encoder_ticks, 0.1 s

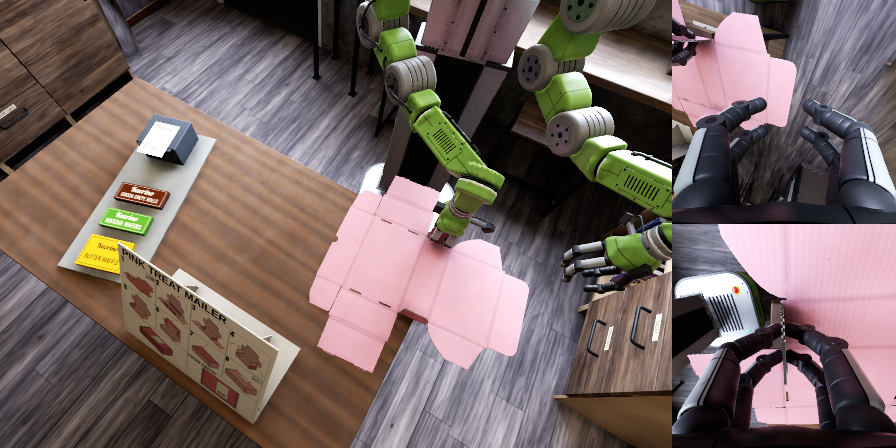R joints -40 -13 77 31 40 -118 87, 413 83 41, -1 -1 -100, 99 -12 0, 0, tips 18 -7 146, 18 6 146, -18 6 146, -18 -7 146. L joints 32 -8 73 53 96 -165 -36, 481 360 172, 14 -28 -95, 0 96 -28, 39, tips 18 28 147, 18 -27 147, -18 -27 147, -18 28 147. Torso joints 698. Base. Camera 887 -82 880, -44 -12 -89, -31 95 3
1589,1899,2927,2405,2500,701,3040,0,18,-7,146,18,6,146,-18,6,146,-18,-7,146,2415,1961,2874,2653,3139,170,1638,39,18,28,147,18,-27,147,-18,-27,147,-18,28,147,698,0,0,2048

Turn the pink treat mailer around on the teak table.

1591,2023,2860,2325,2477,743,3163,0,18,12,136,18,-21,129,-18,-21,129,-18,22,129,2415,1961,2876,2652,3140,170,1638,40,18,28,147,18,-28,147,-18,-28,147,-18,27,146,698,0,0,2048
